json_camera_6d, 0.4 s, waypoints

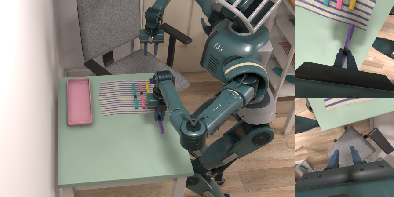R 13 -220 2020, -6 72 69, -99 5 -13, 36. L 46 79 1732, -6 73 68, 98 -7 16, 13. Base. Camera 1290, 6 -73 -68
{"right": {"position": [0.013, -0.220, 2.020], "rotation": [0.126, 0.688, -0.715, -0.990, 0.046, -0.130], "gripper": 0.036}, "left": {"position": [0.046, 0.079, 1.732], "rotation": [-0.169, -0.675, 0.719, 0.984, -0.072, 0.164], "gripper": 0.013}, "base": [0.000, 0.000, 0.000]}

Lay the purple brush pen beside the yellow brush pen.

{"right": {"position": [0.012, -0.220, 2.020], "rotation": [0.127, 0.687, -0.716, -0.990, 0.046, -0.131], "gripper": 0.036}, "left": {"position": [0.040, -0.018, 1.827], "rotation": [-0.135, -0.680, 0.720, 0.989, -0.050, 0.137], "gripper": 0.008}, "base": [0.000, 0.000, 0.000]}
